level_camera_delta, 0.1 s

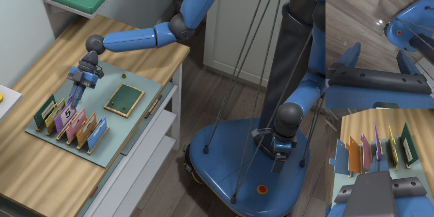R -329 1508 1234, -38 58 -72, -88 2 47, 6. L 368 1502 996, -3 100 -1, 11 1 99, 94. Base. Camera 1607, 0 78 62, 100 0 0

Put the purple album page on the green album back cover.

R506491513493508489494 B500500500
